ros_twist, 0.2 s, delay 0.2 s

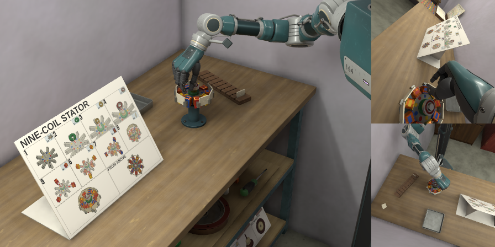R 426 -432 964, 4 0 -100, 91 42 3, 5, tips 15 32 125, 15 61 126, 7 43 73, -10 41 63, -21 39 58. Base. Camera 895 1049 1858, -25 -80 -55, -95 30 -1

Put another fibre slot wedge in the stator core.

twist: {linear: {x: -0.157, y: -0.029, z: 0.001}, angular: {x: -0.09, y: -0.06, z: 0.68}}
gripper: {position: 0.004}
thumb: {thumb_x: 0.000, thumb_y: 0.000, thumb_z: 0.000}
index: {index_x: 0.000, index_y: 0.000, index_z: 0.000}
middle: {middle_x: 0.000, middle_y: 0.000, middle_z: 0.000}
ring: {ring_x: 0.000, ring_y: 0.000, ring_z: 0.005}
little: {little_x: 0.000, little_y: 0.000, little_z: 0.000}
cmd_vel: {linear: {x: 0.000, y: 0.000}, angular: {z: 0.00}}
